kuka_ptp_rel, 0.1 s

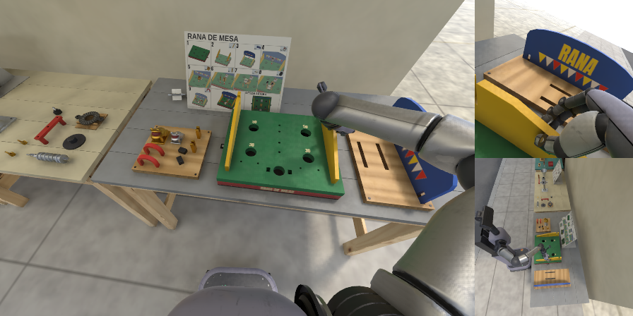R joints 117 48 51 95 -115 -85 153, 575 -310 74, 44 -4 -90, -12 -99 -1, 12, tips 13 26 105, 20 51 105, 6 51 105, -9 36 47. Torso joints 715. Base. Camera 124 0 528, 58 2 -82, 3 -100 0

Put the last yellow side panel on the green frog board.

PTP_REL {A1 2.07, A2 1.48, A3 -0.18, A4 0.48, A5 0.34, A6 -0.65, A7 -1.94}
GRIP(24.1)
SET_thumb({thumb_x 0.0, thumb_y -3.6, thumb_z 0.0})
SET_index({index_x 0.0, index_y 4.8, index_z 0.0})
SET_middle({middle_x 0.0, middle_y 4.7, middle_z -0.1})
SET_ring({ring_x 0.0, ring_y -1.0, ring_z 4.1})
